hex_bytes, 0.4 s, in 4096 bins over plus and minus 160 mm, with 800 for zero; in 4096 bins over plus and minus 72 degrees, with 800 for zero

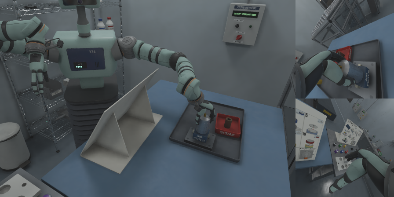R -372 321 632, 0 100 0, 19 0 -98, 81, tips 13 -10 103, 18 89 104, 3 89 105. L 252 494 666, 0 100 0, -93 0 -36, 45, tips 12 -9 105, 21 -67 106, 5 -67 106. Base. Camera 1454, 1 50 86, 100 -2 0

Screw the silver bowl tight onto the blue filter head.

8037FB7FD8008008000008008008008008008008008008008057FB8037FB806A4DA5A80A75F7DC7F583D7F78008307E0800800800
